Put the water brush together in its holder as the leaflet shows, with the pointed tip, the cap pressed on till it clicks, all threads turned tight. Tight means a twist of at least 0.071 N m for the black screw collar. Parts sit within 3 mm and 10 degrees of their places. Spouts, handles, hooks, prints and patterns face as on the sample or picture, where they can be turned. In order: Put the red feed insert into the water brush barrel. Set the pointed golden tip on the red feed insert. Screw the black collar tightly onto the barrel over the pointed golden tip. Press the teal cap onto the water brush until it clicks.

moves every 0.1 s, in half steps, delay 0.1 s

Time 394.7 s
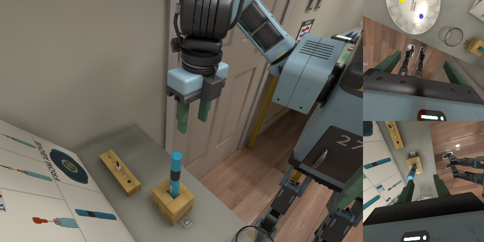C539 R511570336500600501575499567050e531513410 L577567282499600500420499560110e650519260

done
